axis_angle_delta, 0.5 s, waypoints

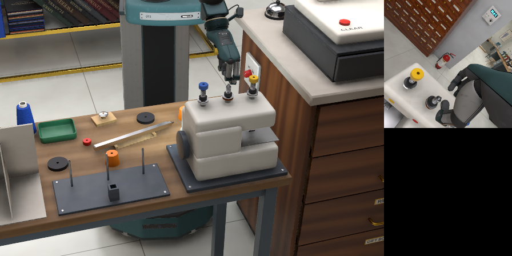R 695 176 268, -1 -1 -100, 97 25 -1, 14, tips 17 27 106, 17 67 107, 7 44 74. Camera 2134 -46 1090, -83 7 -56, 8 100 2

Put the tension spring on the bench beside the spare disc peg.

position: -0.1 0.2 -3.2; rotation: 0.24 -0.87 -0.44 0.4; gripper: 1.5; thumb: 0.0 0.0 0.0; index: 0.0 0.1 0.0; middle: 0.0 -0.1 0.0
